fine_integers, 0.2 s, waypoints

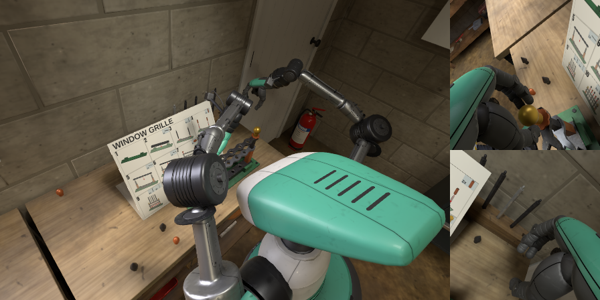R 522 -386 275, 2 2 -100, 100 1 2, 35, tips 15 22 124, 24 72 125, 6 72 125, -10 40 66, -21 39 59. L 438 -55 230, 0 1 -100, 5 -100 -1, 30, tips 15 -25 124, 23 -69 125, 7 -70 125, -10 -40 66, -22 -39 59. Base. Camera 98 322 815, 41 -57 -71, -71 -69 15
52154,-38551,27451,-22131,-22284,-443,3512,1450,2151,12386,2365,7152,12534,628,7174,12521,-997,4016,6592,-2104,3925,5924,43775,-5517,22989,-31354,-803,51,2953,1545,-2477,12401,2349,-6880,12510,664,-6981,12544,-958,-4019,6628,-2168,-3862,5913,0,0,0

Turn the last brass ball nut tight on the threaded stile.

52210,-38487,27428,-22129,-22284,-434,3510,1398,2128,12389,2385,7148,12575,630,7140,12526,-1004,4037,6598,-2152,3955,5892,43856,-5453,22876,-31365,-695,97,2982,1500,-2447,12437,2349,-6896,12514,659,-6925,12489,-1009,-4010,6618,-2152,-3862,5916,11,6,1
